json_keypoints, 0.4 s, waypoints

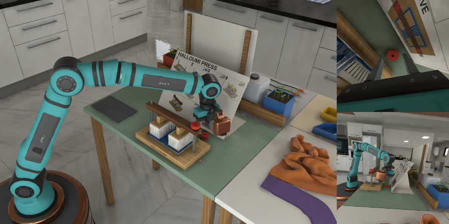R 847 -247 53, 0 0 -100, 100 1 0, 53. Camera 242 -1135 913, 35 73 -59, 90 -43 0
{"arm": {"points": [846.7, -247.4, 173.0, 810.5, -247.7, 53.0, 883.0, -246.8, 53.0]}}

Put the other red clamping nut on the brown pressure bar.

{"arm": {"points": [846.5, -247.7, 137.5, 810.4, -248.4, 17.4, 882.9, -247.0, 17.5]}}
